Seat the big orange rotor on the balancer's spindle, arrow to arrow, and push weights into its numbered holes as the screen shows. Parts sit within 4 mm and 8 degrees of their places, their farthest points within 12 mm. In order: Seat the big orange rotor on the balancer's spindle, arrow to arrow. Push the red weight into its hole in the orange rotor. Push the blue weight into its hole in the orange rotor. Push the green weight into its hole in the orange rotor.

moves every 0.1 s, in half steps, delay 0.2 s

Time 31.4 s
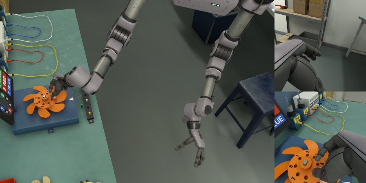C551 R423758457453583470467515593007t515532625i522563626m505544574r489540566l473537559e497718516 L583801402453571447428504570096t515512623i526395624m505394625r484394622l460398603e621726507

R506512569502462496500
R506514565502462496500
R505514561504462496500
R505514561504462498500
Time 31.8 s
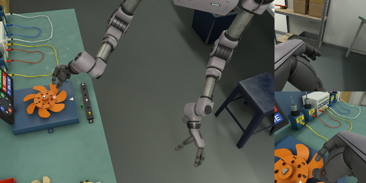C551 R425760472463584461446515583007t515531625i522562626m505544574r489540566l473537559e494720541 L583801403453571447428504570096t515512623i526395624m505394625r484394622l460398603e621726507

R505514559504462498500
R505518559504462498500
R505518559504462498500
R505520561504460498500
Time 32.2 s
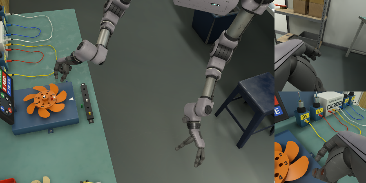C551 R426763484476586455426513566007t515531625i522562626m505544574r489540566l473537559e488712564 L583801403453571447428504570096t515512623i526395624m505394625r484394622l460398603e621726507

R507522561504462496500
R507526563504462496500
R507528557502466498500
R506530545502472500500
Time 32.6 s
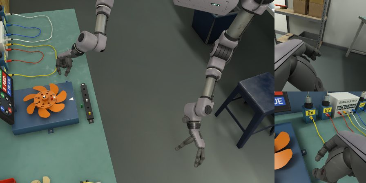C551 R428767496490588454411513543007t515531625i522562626m505544574r489540566l473537559e479696582 L583801403453571447428504570096t515512623i526395624m505394625r484394622l460398603e621726507

R506528529502480500500
R503516512502490500500
hold
hold
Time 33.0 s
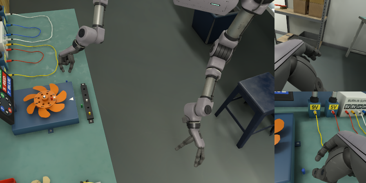C551 R430773505500589454404512525007t515531625i522562626m505544574r489540566l473537559e476687589 L583801403453571447428504570096t515512623i526395624m505394625r484394622l460398603e621726507

R500500500500500500500
R500502496
R499514486
R498528472
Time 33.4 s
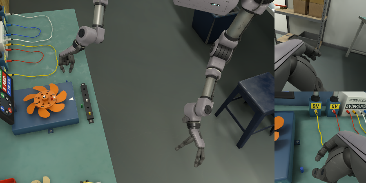C551 R430773506500589455404512524007t515531625i522562626m505544574r489540566l473537559e477687589 L583801403453571447428504570096t515512623i526395624m505394625r484394622l460398603e621726507

R499536462
R499536462
R499528470
R500518480t500503500i500498500
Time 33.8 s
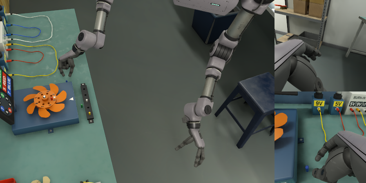C551 R430778501500589455404512523007t515531625i522562626m505544574r489540566l473537559e483697585 L583801403453571447428504570096t515512623i526395624m505394625r484394622l460398603e621726507

R501510490t500506500i499495500
R500506496t500506500
Rt500506500i499495500
Rt500505500i499494500
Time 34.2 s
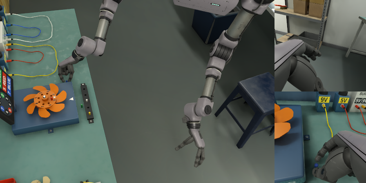C551 R430782497500589455404512524003t515534625i522560626m505544574r489540566l473537559e487704580 L583801403453571447428504570096t515512623i526395624m505394625r484394622l460398603e621726507

Rt501503499i500497499
Rt501507497i499494497m500500499r500500499l500500499
Rt501511495i499490495m500500497r500500497l500500497
Rt501512496i499489496
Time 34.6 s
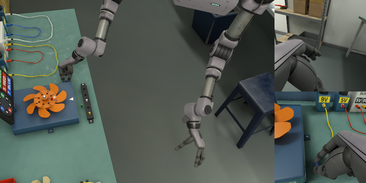C551 R430783496500589455404512524000t515537625i521557627m505544574r489540566l473537559e488705580 L583801403453571447428504570096t515512623i526395624m505394625r484394622l460398603e621726507

R500496500t502511497i499489496m500500497r500500497l500500497
R500484500t504510497m500500497r500500497l500500498
R498466498m500500497l500500498
R495440490m500500497r500500497l500500498
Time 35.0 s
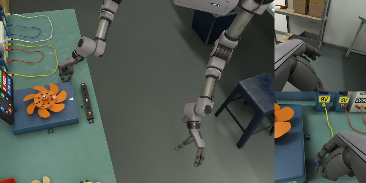C551 R430783496500589455404512524000t513539624i521556626m505544571r489540563l473537556e488704580 L583801403453571447428504570096t515512623i526395624m505394625r484394622l460398603e621726507

R492418479
R485408461m500500497r500501497l500501498
R479408440500500498500
R475418422m500500497
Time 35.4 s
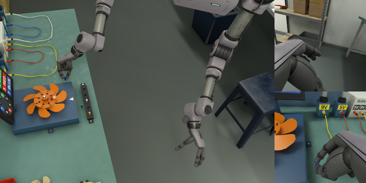C551 R429771494500589454404512524000t514539624i521556626m505544567r489540559l473537554e479696582 L583801403453571447428504570096t515512623i526395624m505394625r484394622l460398603e621726507

R470432409r500501499l500501499
R466450401
R463466392m500501499r500501499l500501499
R461486390
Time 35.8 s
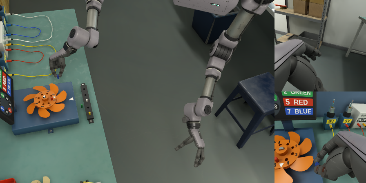C551 R424755480501589455404513524000t514539624i521556626m505544564r488541557l473538552e469691574 L583801403453571447428504570096t515512623i526395624m505394625r484394622l460398603e621726507

R463504392500500500500
R468528405
R476546426500500500500
R488552457
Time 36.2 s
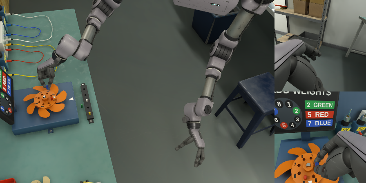C551 R416750458502589455404514523000t514539624i521556626m505545563r488542556l472539551e476708549 L583801403453571447428504570096t515512623i526395624m505394625r484394622l460398603e621726508

R496542482
R498526498
Rt505510497i499488495r500501500l500501500
hold
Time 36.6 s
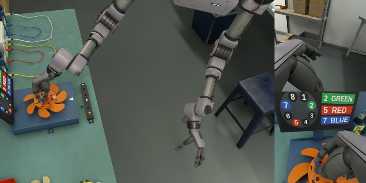C551 R413759447503589455404515523000t514539624i521556626m505545563r488542556l472539551e482713532 L583801403453571447428504570096t515512623i526395624m505394625r484394622l460398603e621726507

hold
R502504500t504513495i499487494
R502506498t504516494i499484493
R500508498
